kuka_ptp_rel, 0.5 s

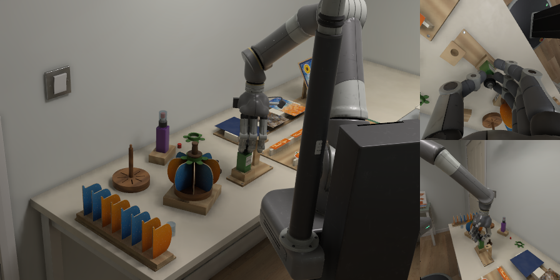R joints 16 30 28 105 -30 65 -169, 548 63 128, -14 4 -99, -96 22 14, 14, tips 0 -20 176, 30 16 178, 0 18 178, -30 18 178. Torso joints 778. Base. Camera -1093 693 1050, 85 -26 -46, -26 -96 5

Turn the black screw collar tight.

GRIP(0.0)
SET_thumb({thumb_x 0.0, thumb_y 14.4, thumb_z -7.6})
SET_index({index_x 0.0, index_y -6.3, index_z -3.1})
SET_middle({middle_x 0.0, middle_y -6.3, middle_z -3.7})
SET_ring({ring_x 0.0, ring_y -5.8, ring_z -3.5})
